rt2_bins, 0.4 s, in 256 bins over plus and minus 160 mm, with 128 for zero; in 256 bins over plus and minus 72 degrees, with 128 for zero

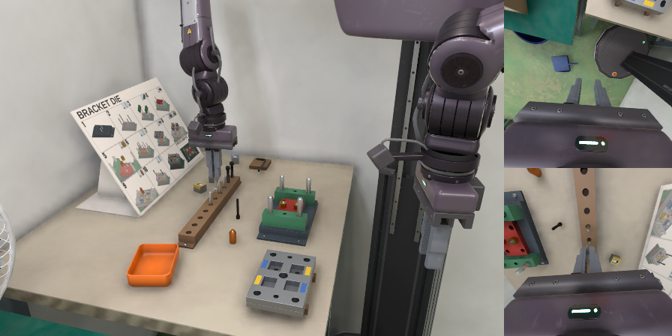R 135 -429 101, -1 0 -100, 39 -92 -1, 4. L 299 138 186, 1 0 -100, -86 -50 0, 24. Camera 841 251 531, -72 -57 -39, -62 79 -1

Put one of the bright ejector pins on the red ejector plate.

0 119 181 147 128 128 128 255 128 128 128 128 128 128 199
